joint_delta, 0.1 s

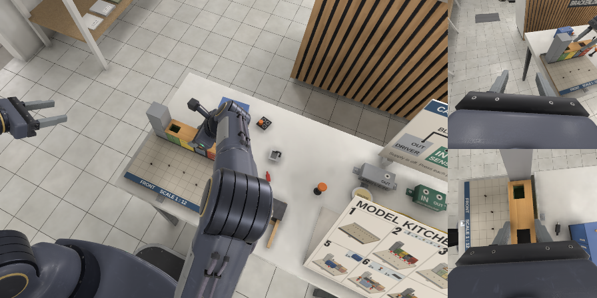R joints -17 56 -6 75 22 48 89, 564 37 920, 0 53 -85, 100 0 0, 51. L joints -19 17 -79 120 80 60 47, 417 398 1030, 77 -28 -57, -34 -94 0, 59. Torso joints 533. Base. Camera 237 -212 1687, 38 18 -91, 43 -90 0

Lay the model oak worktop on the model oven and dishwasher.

R500504501498501498500489 B500500500
